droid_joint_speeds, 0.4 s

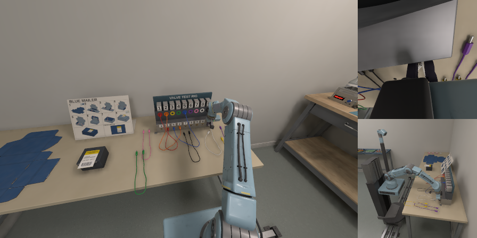R joints 25 57 14 68 -25 52 -24, 718 -193 46, 22 0 -97, -1 -100 -1, 11. Torso joints 471. Base. Camera 21 170 672, 78 -14 -61, -17 -99 0

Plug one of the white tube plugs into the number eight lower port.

[0.06, -0.15, 0.01, 0.32, 0.05, -0.20, 0.07, 1.00, 0.000, 0.000, 0.000, 0.002]
